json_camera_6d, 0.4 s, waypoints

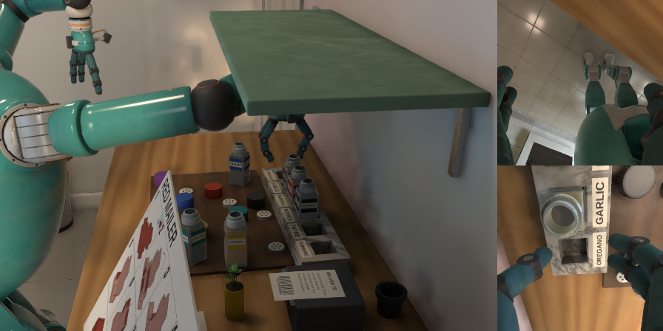R 87 -29 1340, -1 92 40, -99 5 -14, 56, tips 0 -37 145, 12 36 147, -12 36 147. L -446 -228 1533, 0 92 40, 60 32 -73, 126, tips 0 75 145, 12 -74 147, -12 -74 147. Base. Camera 617, 0 -92 -40
{"right": {"position": [0.087, -0.029, 1.340], "rotation": [0.145, 0.394, -0.908, -0.989, 0.047, -0.137], "gripper": 0.056, "thumb": [0.000, -0.037, 0.145], "index": [0.012, 0.036, 0.147], "middle": [-0.012, 0.036, 0.147]}, "left": {"position": [-0.446, -0.228, 1.533], "rotation": [0.798, -0.238, 0.554, 0.603, 0.316, -0.732], "gripper": 0.126, "thumb": [0.000, 0.075, 0.145], "index": [0.012, -0.074, 0.147], "middle": [-0.012, -0.074, 0.147]}, "base": [0.000, 0.000, 0.000]}

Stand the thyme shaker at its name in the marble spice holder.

{"right": {"position": [0.006, -0.031, 1.343], "rotation": [0.035, 0.399, -0.916, -0.999, -0.014, -0.045], "gripper": 0.057, "thumb": [0.000, -0.037, 0.145], "index": [0.012, 0.037, 0.147], "middle": [-0.012, 0.037, 0.147]}, "left": {"position": [-0.446, -0.228, 1.533], "rotation": [0.798, -0.238, 0.554, 0.603, 0.316, -0.732], "gripper": 0.126, "thumb": [0.000, 0.075, 0.145], "index": [0.012, -0.074, 0.147], "middle": [-0.012, -0.074, 0.147]}, "base": [0.000, 0.000, 0.000]}
